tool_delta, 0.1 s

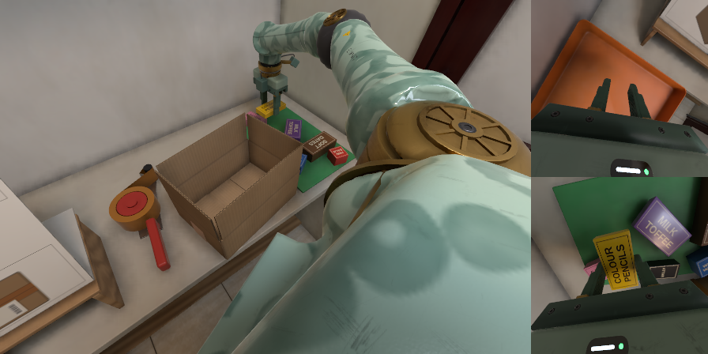R 16 457 685, 2 100 0, 66 -1 -75, 49. L -520 365 -289, -36 90 23, 54 -1 84, 32. Base. Head -57 50. Camera 548, 0 77 64, 100 0 0

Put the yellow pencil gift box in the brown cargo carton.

R492505493500500500494 L500500500 B500500500 E500500
